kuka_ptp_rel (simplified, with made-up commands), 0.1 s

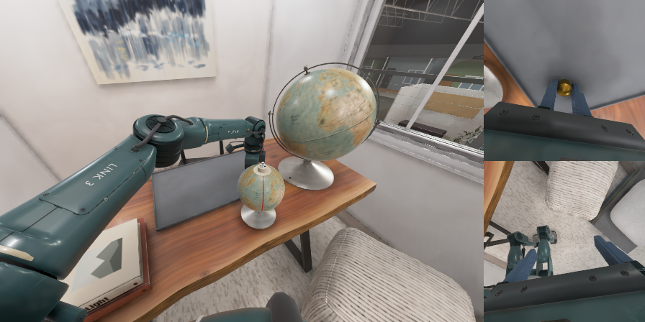R joints 22 113 5 123 -56 100 -148, 278 -371 1011, 0 0 -100, 0 -100 0, 110. L joints 95 5 -115 44 -68 77 129, 609 81 779, 0 -1 -100, 100 6 0, 27. Torso joints 256. Base. Head 12 35. Camera 115 18 1201, 80 17 -57, 21 -98 0

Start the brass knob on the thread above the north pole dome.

L: PTP_REL {A1 0.08, A2 0.02, A3 0.01, A4 0.08, A5 0.01, A6 0.06, A7 0.04}
L: GRIP(0.4)
